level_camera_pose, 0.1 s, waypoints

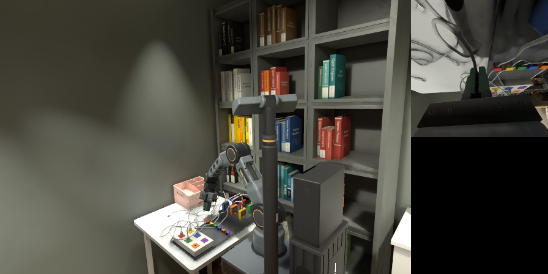R -36 683 1313, -20 95 -25, 78 0 -63, 3. Base. Camera 762, -1 18 98, 100 6 0
R491671578480595475578500437003 B500500500

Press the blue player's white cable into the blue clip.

R490668577480595475578500437004
